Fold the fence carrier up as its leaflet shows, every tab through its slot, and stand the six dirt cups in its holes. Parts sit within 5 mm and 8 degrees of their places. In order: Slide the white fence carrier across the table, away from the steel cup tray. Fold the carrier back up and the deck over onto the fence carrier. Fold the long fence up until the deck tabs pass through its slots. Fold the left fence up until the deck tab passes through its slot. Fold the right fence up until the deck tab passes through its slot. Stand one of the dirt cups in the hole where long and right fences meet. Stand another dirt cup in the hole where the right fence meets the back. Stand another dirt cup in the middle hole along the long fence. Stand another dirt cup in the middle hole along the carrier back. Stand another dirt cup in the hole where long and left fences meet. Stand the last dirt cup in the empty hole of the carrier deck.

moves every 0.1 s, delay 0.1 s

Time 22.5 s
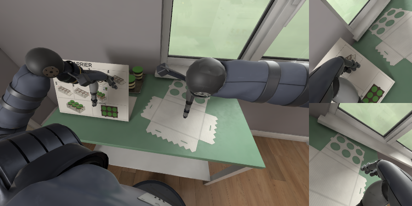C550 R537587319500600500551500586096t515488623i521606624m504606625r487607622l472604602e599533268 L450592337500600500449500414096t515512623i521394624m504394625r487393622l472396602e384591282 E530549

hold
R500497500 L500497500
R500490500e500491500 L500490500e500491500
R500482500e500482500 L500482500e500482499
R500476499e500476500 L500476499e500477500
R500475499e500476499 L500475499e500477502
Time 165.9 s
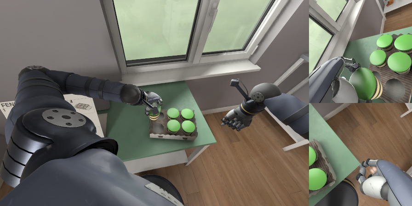C552 R580628310441577475570564530000t533578595i529609621m505540564r490537559l478538554e620570239 L503630335500600501431500428065t516492624i524411625m506412625r490457556l478458551e404569326 E536552

L513513486499508500500e510514504
L505510494
L501503499500501499500t500485499m500507499
L500500500
hold
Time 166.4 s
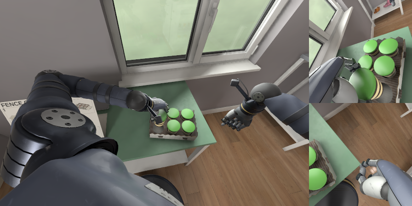C552 R580628310441576475570564530000t533578595i529609621m505540564r490537559l478538554e620570239 L508634329500600500423500436065t516492624i524411625m506412625r490457556l478458551e410576329 E536552

L500501499
L498510499
L498521498
L498532499
L499537499
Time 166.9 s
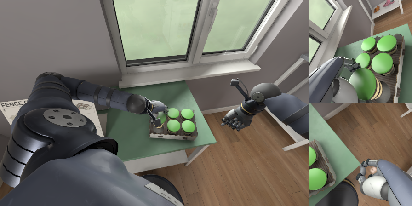C552 R580628310441576475570564530000t533578595i529609621m505540564r490537559l478538554e620570239 L508640329500600500423500436065t515491624i524411625m506412625r490457556l478458551e410577329 E536552

L500535500
L500529500
L500521499
L500513499
L500507500
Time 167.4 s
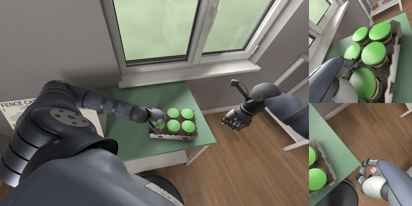C552 R580628310441576475570564530000t533578595i529609621m505540564r490537559l478538554e620570239 L507656329500600500423500436065t515491624i524411625m506412625r490457556l478458551e411585326 E536552

L500504500
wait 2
Lt500489500i499506501m500505500
Lt500496500i500502500m500502500
Lt500501500i500499500m500499500
Lt500502500i500498500m500498500
Lt500503500i500497500m500497500
Lt500504500i500496500m500496500
Lt500509500i500493500m500493500r500500503l501502502
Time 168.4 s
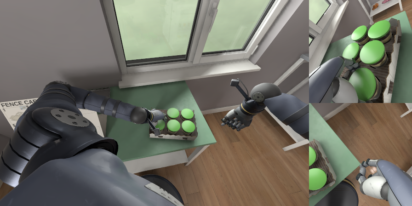C552 R580628310441576475570564530000t533578595i529609621m505540564r490537559l478538554e620570239 L507657329500600500423500436070t515494624i524408625m506410625r490457556l478458551e412586326 E536552

Li500496500m500495500r500501504l501503503
Li500499500r500502507l500502506
Lr500501504l500501504
Lr500500504
Lr500500502l501500502
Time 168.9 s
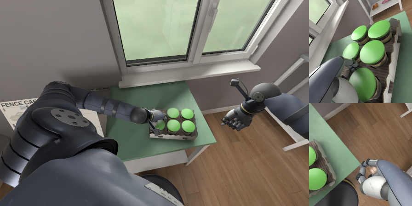C552 R580628310441576475570564530000t533578595i529609621m505540564r490537559l478538554e620570239 L507657329500600500423500436085t515503624i524403625m506404625r490459562l478461556e412586326 E536552

L500499500r500500502
L500497500r500500502
L500494500l500500502
L500487500r500501501
L500481499r500501501l500500501
L500485499
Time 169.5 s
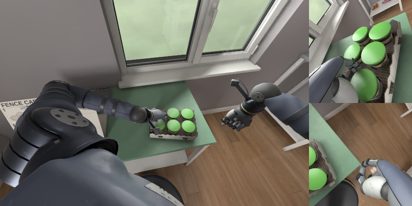C552 R580628310441576475570564530000t533578595i529609621m505540564r490537559l478538554e620570239 L507655329500600500423500436085t515503624i524404625m506404625r490459565l479461560e411585327 E536552

hold
hold
hold
L497485503500496500500t500506500i500496501m500493501
L491472508500491500500
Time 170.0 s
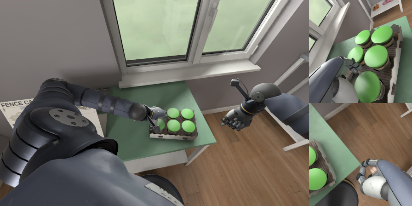C552 R580628310441576475570564530000t533578595i529609621m505540564r490537559l478538554e620570239 L507651329500600500423500436085t515503624i524404625m506404625r490460566l479461560e411583327 E536552

L476475519500477500500i500495500m500494500
L461486530500464500500e485479495
L453493536500457500500e486480495
L453496538500456500500
L453498538500456500500
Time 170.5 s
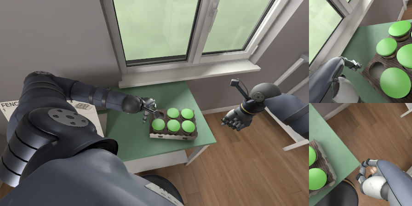C552 R580628310441576475570564530000t533578595i529609621m505540564r490537559l478538554e620570239 L493641341500600500462500408096t515509624i524398626m506396625r490460566l479461560e404573325 E536552

L453499538500456501500
L453499537500456501500
L453499537500456501500
L453499538500455501500
L453499538500455501500
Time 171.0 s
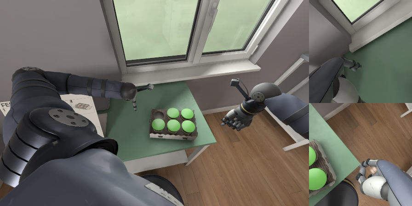C552 R580628310441576475570564530000t533578595i529609621m505540564r490537559l478538554e620569239 L468640361500600500541500409096t515509624i524398626m506396625r490460566l479461560e402569324 E536552

L453498537500456500500
L452498536500457500500
L448499532500458501500
L443500526500460501500e503498503
L438500513500467500500
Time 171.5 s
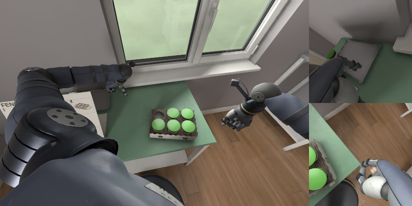C552 R580628310441577475570564530000t533578595i529609621m505540564r490537559l478538554e620569239 L442639381500600500594500467096t515509624i524398626m506396625r490460566l479461560e404570326 E536552

L435500501501475500500
L434501491500482501500
L434500487500486501500
L435501486500488500500
L436501485500488500500
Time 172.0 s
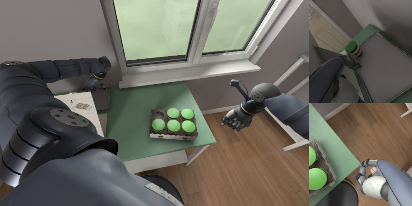C552 R580628310441576475570564530000t533578595i529609621m505540564r490537559l478538554e620570239 L408640382500600500599500512096t515509624i524398626m506396625r490460566l479461560e397560321 E536552

L436501485500487500500
L435501485500487501500
L434501485500487501500
L436502486500488500500
L441503487500489500500
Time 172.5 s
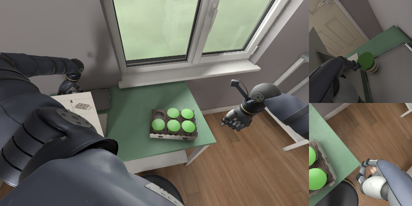C552 R580628310441576475570564530000t533578595i529609621m505540564r490537559l478538554e620570239 L373641374500600500594500535096t515509624i524398626m506396625r490460566l479461560e393549316 E536552

L449505488500490501500
L466511492500493501500
L482516496500496500500
L493512498
L498504499500500501500
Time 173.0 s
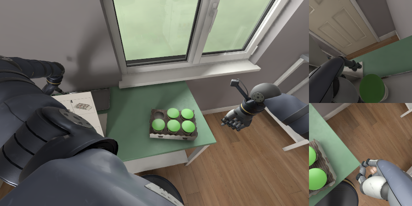C552 R580628310441576475570564530000t533578595i529609621m505540564r490537559l478538554e620570239 L350646370501600500587499549096t515509624i524398626m506396625r490460566l479461560e394555317 E536552

hold
hold
L501499500
L501502501t500495501i500502500m500504500
L503512502t500487501i500509500m500512500
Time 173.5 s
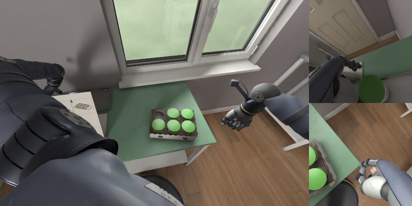C552 R580628310441576475570564530000t533578595i529609621m505540564r490537559l478538554e620570239 L349647370500600500587500549096t515509624i524398626m506396625r490460566l479461560e394555317 E536552

L506523503t500488500m500512500
L504523503t500491499m500512500
L502517501t500492499i500507499m500512500
L500509500t500499500i500498500m500501500
L500504499t500494501i499500500m500501500r500500499l500500499
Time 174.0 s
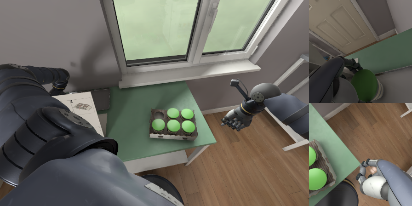C552 R580628310441576475570564530000t533578595i529609621m505540564r490537559l478538554e620570239 L351656371500600500587500549072t515496624i524409626m506410625r490460566l479461560e396563319 E536552

L500501500t500488500i499502500m500501499r500500497l501500497
Lt501486500i500505500m500505499
Lm500506500r500500497l501499497
L500498500t501487499i500508500m500510499r500500497l501500497
L500489500
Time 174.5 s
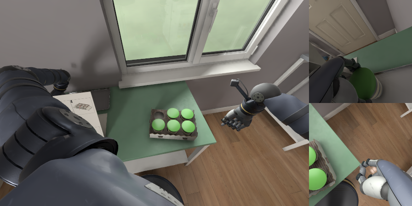C552 R580628310441576475570564530000t533578595i529609621m505540564r490537559l478538554e620570239 L351657371500600500587500549067t515491625i524409626m506411625r490460563l479461557e396564319 E536552

L502477500r500500497l500500498
L512462502500502500500t500486499r500500497l500500498
L526454505500505500500
L543464508500509500500r500499498l500499498
L557480512500511499500
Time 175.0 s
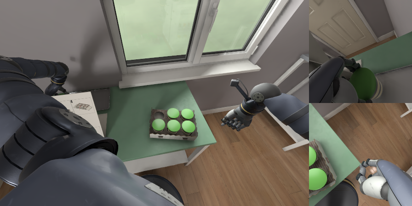C552 R580628310441577475570564530000t533578595i529609621m505540564r490537559l478538554e620570239 L356643372499600500589500546065t515492624i524410625m506412625r490460559l479461553e393552316 E536552

L563491514499512499500
L563492515499513500500r499499499l500499499
L564493514500513500500
L563492513501512499500
L563492513500513499500r500499499l500499499
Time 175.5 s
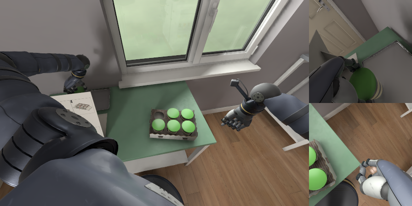C552 R580628310441576475570564530000t533578595i529609621m505540564r490537559l478538554e620570239 L389636378499600500597501525065t515492624i524410625m506412625r490459557l478459552e393550316 E536552

L563492513500513500500
L563493514500513500500
L563493513500514499500e520530518
L564493507500519499500e519522516
L564494500500526500500e516514513
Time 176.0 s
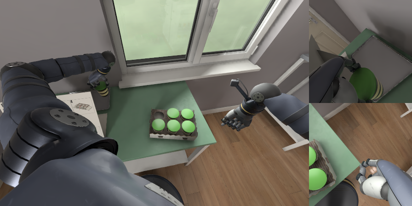C552 R580628310441577475571564530000t533578595i529609621m505540564r490537559l478538554e620570239 L423632385500600500600500500065t515492624i524410625m506412625r490458556l478458551e400565323 E536552

L559496491500533500500e508508506
L554497483500539500500
L549498479500542500500
L547499478500543499500
L546499477500543499500
